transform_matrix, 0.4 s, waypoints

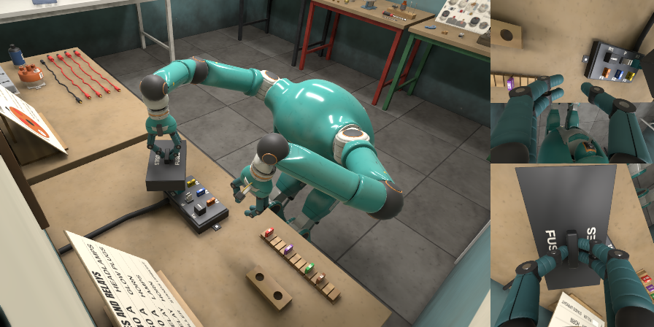R 615 -83 960, -4 3 -100, -88 47 5, 10, tips 0 -13 145, 12 14 146, -12 14 146. L 527 234 968, 8 -25 -96, 28 -92 27, 26, tips 0 22 145, 12 -21 146, -12 -20 146. Base. Camera 906 717 1641, -46 -60 -65, -82 57 6
right matrix: -0.467 -0.883 -0.045 0.615 -0.884 0.466 0.031 -0.083 -0.006 0.054 -0.999 0.960; gripper: 0.010; thumb: 0.000 -0.013 0.145; index: 0.012 0.014 0.146; middle: -0.012 0.014 0.146
left matrix: 0.957 0.278 0.080 0.527 0.289 -0.923 -0.253 0.234 0.003 0.266 -0.964 0.968; gripper: 0.026; thumb: 0.000 0.022 0.145; index: 0.012 -0.021 0.146; middle: -0.012 -0.020 0.146
base: 0.000 0.000 0.000

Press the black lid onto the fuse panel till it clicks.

right matrix: -0.042 -0.997 -0.059 0.592 -0.999 0.042 0.009 -0.008 -0.006 0.060 -0.998 0.960; gripper: 0.000; thumb: 0.000 0.015 0.128; index: 0.012 -0.009 0.136; middle: -0.012 -0.009 0.135
left matrix: 0.957 0.278 0.080 0.526 0.289 -0.923 -0.254 0.234 0.003 0.266 -0.964 0.968
